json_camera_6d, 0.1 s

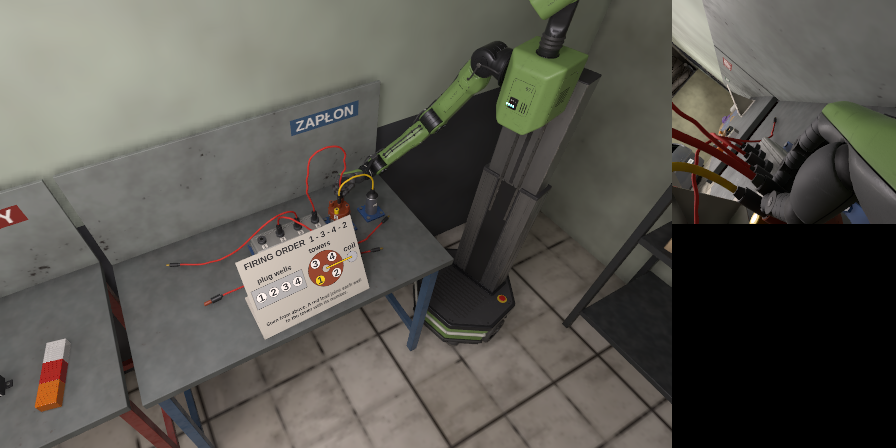R 20 -123 1716, -29 81 -52, -95 -18 25, 8, tips 20 33 124, 19 57 125, 8 56 125, -10 43 56. Base. Camera 1348, -1 -67 -75
{"arm": {"position": [0.020, -0.123, 1.716], "rotation": [-0.110, -0.564, -0.819, -0.951, -0.179, 0.251], "gripper": 0.008, "thumb": [0.020, 0.033, 0.124], "index": [0.019, 0.057, 0.125], "middle": [0.008, 0.056, 0.125], "ring": [-0.010, 0.043, 0.056]}, "base": [0.000, 0.000, 0.000]}

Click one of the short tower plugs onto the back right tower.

{"arm": {"position": [0.023, -0.119, 1.725], "rotation": [-0.123, -0.557, -0.821, -0.948, -0.180, 0.264], "gripper": 0.000, "thumb": [0.021, 0.070, 0.105], "index": [0.020, 0.038, 0.117], "middle": [0.005, 0.038, 0.114], "ring": [-0.010, 0.043, 0.055]}, "base": [0.000, 0.000, 0.000]}
